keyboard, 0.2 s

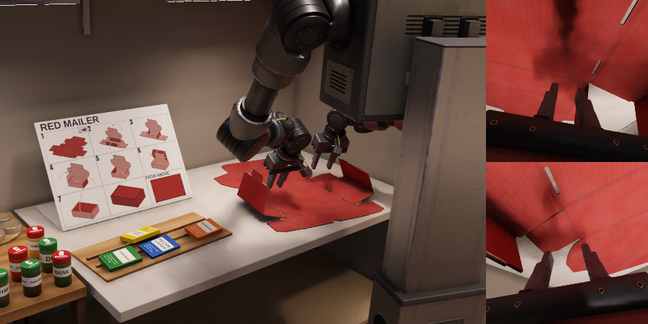R 297 679 1883, -17 92 35, -95 -6 -30, 46. L 133 692 1727, -21 90 38, -87 0 -48, 28. Base. Camera 741, 2 34 94, 100 -5 0

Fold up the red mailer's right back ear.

R> d21 f10 w23 e1 L> a5 f13 w14 j1
